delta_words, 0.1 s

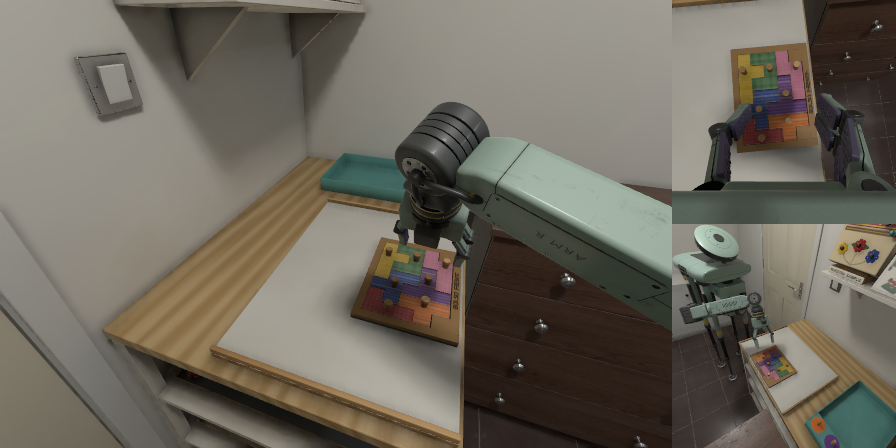R 162 316 414, 23 85 48, 90 0 -44, 81. Base. Camera 1280, 0 55 83, 100 0 0

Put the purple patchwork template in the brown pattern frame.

R left 9 up 3 near 15 ccw 7 open 36 B500500500
